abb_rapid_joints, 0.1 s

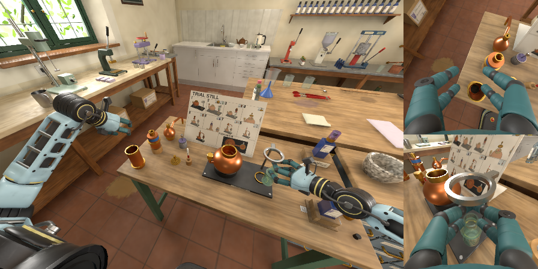R joints 71 76 -96 117 -83 5 -113, 523 -170 135, 63 66 -41, 72 -69 -1, 0, tips 19 -2 128, 19 9 128, -19 19 131, -19 -18 130. L joints -2 61 26 116 -125 91 -66, 477 481 219, 55 15 -82, 26 -97 0, 40, tips 19 28 131, 19 -28 131, -19 -28 131, -19 28 131. Torso joints 680. Base. Head 16 41. Camera 134 24 588, 72 21 -66, 27 -96 0
T_ROB_R: MoveAbsJ [71.3,75.7,-96.3,116.9,-83.3,5.1,-112.7], vmax, fine, tool0;
T_ROB_R: g_MoveTo 0.0;
T_ROB_R: Set_thumb [18.7,-1.5,128.3];
T_ROB_R: Set_index [18.6,9.1,128.2];
T_ROB_R: Set_middle [-18.6,18.9,130.6];
T_ROB_R: Set_ring [-18.6,-18.3,130.5];
T_ROB_L: MoveAbsJ [-1.7,60.9,26.2,116.3,-125.1,90.7,-66.3], vmax, fine, tool0;
T_ROB_L: g_MoveTo 39.9;
T_ROB_L: Set_thumb [18.6,28.1,131.0];
T_ROB_L: Set_index [18.6,-28.0,130.9];
T_ROB_L: Set_middle [-18.6,-28.0,130.9];
T_ROB_L: Set_ring [-18.6,27.7,130.8];
Set_torso [679.7];
Set_base [0.0,0.0,0.0];
Set_head [15.9,41.1];

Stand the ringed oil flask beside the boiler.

T_ROB_R: MoveAbsJ [72.8,71.3,-97.2,114.2,-101.2,5.3,-93.8], vmax, fine, tool0;
T_ROB_R: Set_thumb [18.7,9.1,122.7];
T_ROB_R: Set_index [18.6,-8.2,118.9];
T_ROB_R: Set_middle [-18.6,-6.0,119.8];
T_ROB_R: Set_ring [-18.6,6.2,119.6];
T_ROB_L: MoveAbsJ [-1.8,60.9,26.3,116.3,-125.1,90.7,-66.3], vmax, fine, tool0;
T_ROB_L: g_MoveTo 39.8;
T_ROB_L: Set_thumb [18.6,28.0,130.7];
T_ROB_L: Set_index [18.6,-28.1,130.9];
T_ROB_L: Set_middle [-18.6,-28.1,130.9];
T_ROB_L: Set_ring [-18.6,28.7,130.8];
Set_base [0.0,-0.1,0.0];
Set_head [15.8,41.1];
